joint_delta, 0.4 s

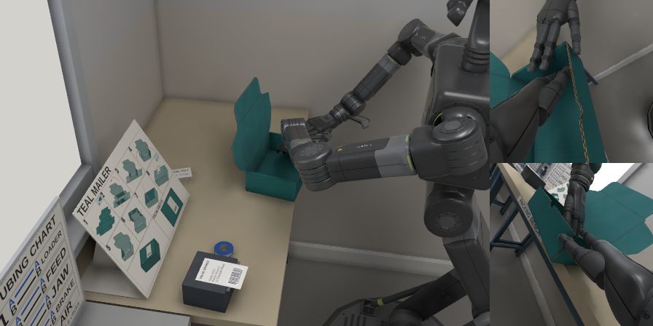R joints 59 71 -113 90 40 30 17, 401 -314 832, 37 31 -87, 54 70 48, 49, tips 69 88 87, 34 146 93, 6 157 98, -13 112 119, -32 102 103. L joints 65 -3 -95 64 72 -48 -8, 423 -160 837, -4 14 -99, -23 96 15, 28, tips 55 -104 74, 27 -141 100, 2 -153 103, -18 -145 97, -40 -123 85. Torso joints 384. Base. Camera 172 1255 1901, 23 -78 -59, -96 -29 1

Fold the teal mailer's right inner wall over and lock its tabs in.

R483470499471491512494498t500500500i501499502m499500499r505507497l500501500 L500494504497509504483506t500500500i500497496m507487479r500500500l500500500 B500500500
